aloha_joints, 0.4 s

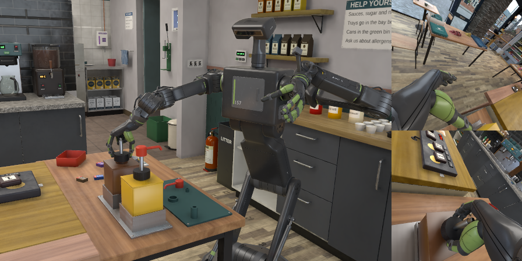R joints 77 15 -69 57 33 -99 92, 657 -201 188, 1 0 -100, 51 -86 0, 48, tips 14 15 124, 24 78 125, 6 77 125, -10 41 57, -22 41 52. L joints 47 84 -21 138 55 -77 141, 458 312 413, 73 -51 -45, -47 -86 21, 96, tips 15 12 123, 21 -106 124, 4 -106 125, -13 -107 122, -28 -104 102. Torso joints 466. Base. Camera 1509 837 613, -76 -61 -24, -63 78 2
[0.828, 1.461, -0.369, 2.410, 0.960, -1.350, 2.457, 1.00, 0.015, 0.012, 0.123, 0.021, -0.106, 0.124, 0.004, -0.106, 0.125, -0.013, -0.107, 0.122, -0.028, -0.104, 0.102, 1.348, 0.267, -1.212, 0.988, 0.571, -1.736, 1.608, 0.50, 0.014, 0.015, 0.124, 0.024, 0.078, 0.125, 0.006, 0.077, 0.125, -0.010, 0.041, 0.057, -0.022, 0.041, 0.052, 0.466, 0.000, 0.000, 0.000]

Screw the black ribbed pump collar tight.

[0.831, 1.455, -0.369, 2.412, 0.959, -1.358, 2.456, 1.00, 0.015, 0.012, 0.123, 0.021, -0.106, 0.124, 0.004, -0.106, 0.125, -0.013, -0.107, 0.122, -0.028, -0.104, 0.102, 1.405, 0.059, -1.173, 0.585, 0.528, -1.817, 1.805, 0.34, 0.019, 0.045, 0.117, 0.023, 0.062, 0.122, 0.006, 0.063, 0.121, -0.010, 0.043, 0.056, -0.022, 0.042, 0.051, 0.466, 0.000, 0.000, 0.000]
